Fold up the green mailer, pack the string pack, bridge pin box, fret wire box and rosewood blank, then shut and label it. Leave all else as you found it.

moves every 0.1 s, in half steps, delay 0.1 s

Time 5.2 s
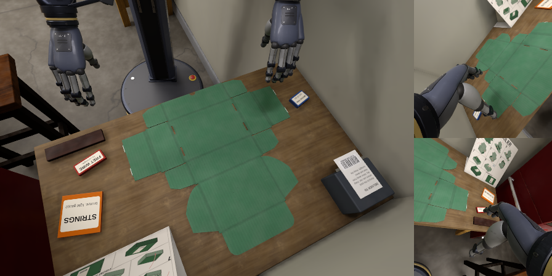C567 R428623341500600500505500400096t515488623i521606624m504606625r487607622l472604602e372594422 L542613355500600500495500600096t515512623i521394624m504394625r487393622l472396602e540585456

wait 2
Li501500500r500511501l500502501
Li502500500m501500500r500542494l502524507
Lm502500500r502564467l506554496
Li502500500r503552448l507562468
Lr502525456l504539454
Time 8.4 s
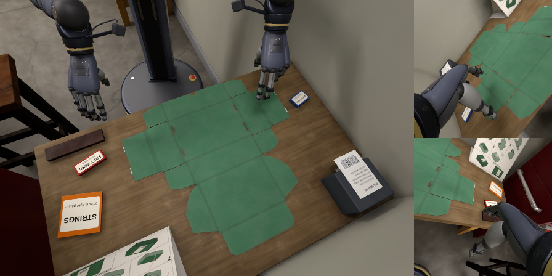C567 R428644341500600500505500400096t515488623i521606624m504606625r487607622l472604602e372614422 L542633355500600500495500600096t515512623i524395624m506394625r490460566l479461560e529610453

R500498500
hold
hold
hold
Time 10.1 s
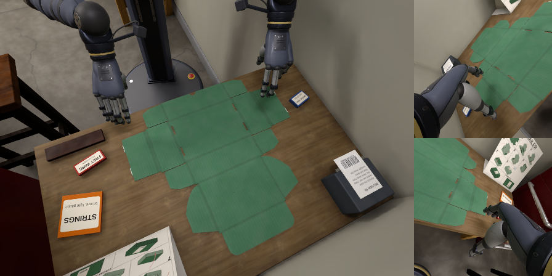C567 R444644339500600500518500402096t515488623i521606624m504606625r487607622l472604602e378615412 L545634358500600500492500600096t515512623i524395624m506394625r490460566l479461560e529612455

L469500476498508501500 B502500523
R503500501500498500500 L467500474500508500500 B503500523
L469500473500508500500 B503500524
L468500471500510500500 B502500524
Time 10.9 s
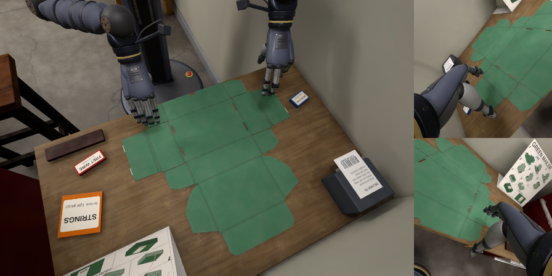C567 R463644339500600500532500405096t515488623i521606624m504606625r487607622l472604602e387615402 L546634359500600500491500600096t515512623i524395624m506394625r490460566l479461560e528613456

R496500498500502500500 L469500473500508500500 B502500519
R494500499 L470500474500508500500 B502500518
R494500499 L471500476498508501500e487502477 B502500516
R494500499 L474500479498508501500 B502500514
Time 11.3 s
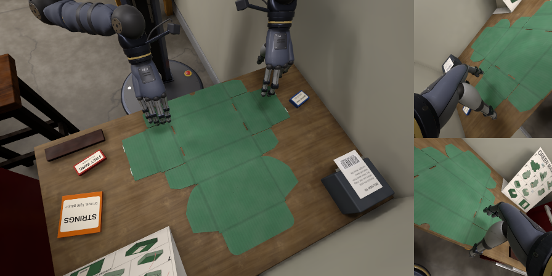C567 R469644340500600500537500407096t515488623i521606624m504606625r487607622l472604602e390615398 L545634359500600501491500600096t515512623i524395624m506394625r490460566l479461560e528613455

R494500499500502500500 L476500480500508500500 B501500512
R492500498 L479500480500506500500 B501500511
R492500498500502500500 L483500485500504500500 B501500508
R492500498500502500500 L486498487500504500500 B501500506
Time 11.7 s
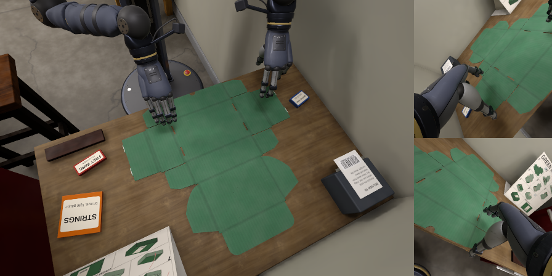C567 R473644340500600500540500408096t515488623i521606624m504606625r487607622l472604602e392615396 L544634358500600500493500600096t515512623i524395624m506394625r490460566l479461560e526613454

R492500498 L488498489
R492500498500502500500 L489500491500502500500
R493500497 L490500492500502500500
R494498499500502500500 L494500495
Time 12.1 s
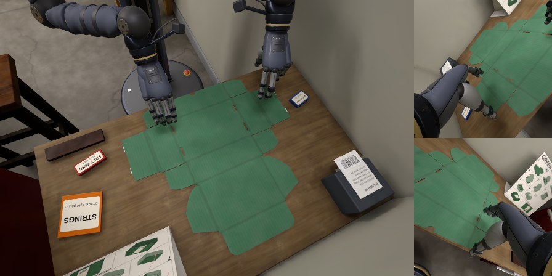C567 R472644340500600500540500408096t515488623i521606624m504606625r487607622l472604602e391615396 L543634356500600500494500600096t515512623i524395624m506394625r490460566l479461560e526613452

R496498498
R497500499
hold
hold
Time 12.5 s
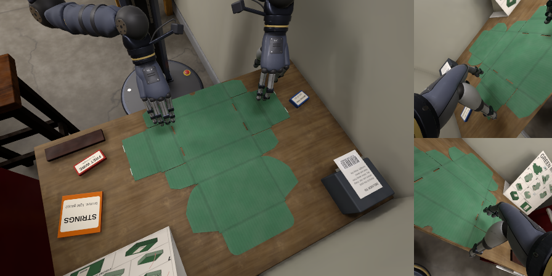C567 R471644339500600500539500408096t515488623i521606624m504606625r487607622l472604602e391615396 L542634355500600500495500600096t515512623i524395624m506394625r490460566l479461560e526613452

R494494441494498492500t500501501i500499501m500498500r500498500l500499501 L536504461490482492500t500498501i500503501m500502500
R487490383490496485500t500510501i500490501m500490500r500490500l500493504 L572510421481466486500t500490501i500513501m500510500
R484490360489496484500t500511501i500487501m500488500r500488500l500492504 L578514409479462483500t500489501i500514501m500512500e506488452
R486494367489498484500t500515501i500487500m500488500r500488500l501492504 L570518415481464484500t500487501i500512500m500512500e520482459
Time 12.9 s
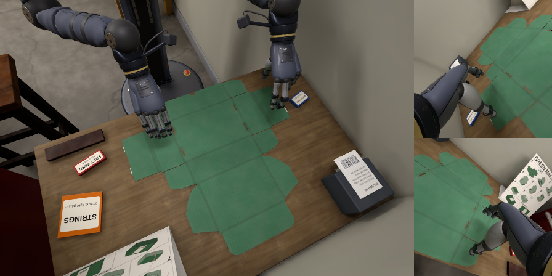C567 R470643324506600495540493409091t515494624i521599625m504600625r488600622l472601604e389613391 L552635345506599492479509597090t515506624i524403626m506400625r490460566l479461560e525612447

R487492383489498484500t500513500i500488500m500488500r500488500l501491504 L563518430483470485500t500488500i500510500m500512500e520482462
R489492396490498485500t500513500i500488500m500488500r500488500l500492503 L553518444485476489500t500488500i500511500m500512500e504486461
R490494405491498487500t500512500i500489500m500488500r500488500l500490502 L535520456490486492500t500488500i500511500m500512500e504486468
R491496414490498490500t500505500i500495500m500495500r500495500l500494501 L522522465494492495500t500495500i500501500m500502500r500500499e514484478
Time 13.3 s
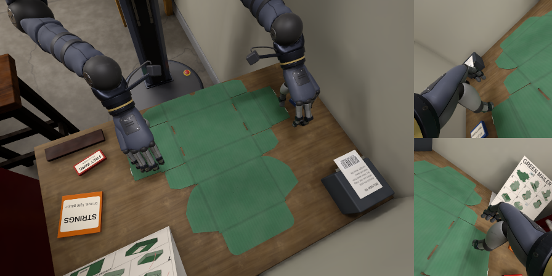C567 R468641299517598489541483410060t515510624i521583625m504585625r488585622l472590609e388608379 L565639330517597484461522590060t515491624i524417626m506415625r490460566l479461560e528609437

R493498427493498493500t500503500i500496500m500495500r500495500l500496500 L516526474t501483498i499507499m500507498r500500498l500500498e512488482
R496498442495500493500m500499500l500495500 L512530482t500497500i500502500m500504500r500501500l501500500
R500500458497500495500t501512498i500493499m500496499 L506534488t500497500i500504500m500504500r500501500
R501504470t500502500i500498500m500499500 L504534492t499505501i500499500r500500501l500500501
